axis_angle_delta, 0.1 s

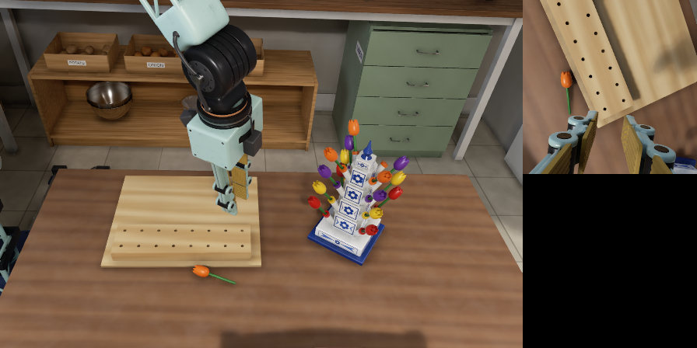R 809 -335 211, 8 15 -99, 52 83 17, 34. Base. Camera 792 -1002 870, 8 74 -66, 100 -6 5

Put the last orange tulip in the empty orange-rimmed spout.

position: -3.3 -2.8 -4.2; rotation: -0.18 -0.04 0.98 6.1
base: 0.0 0.0 0.0
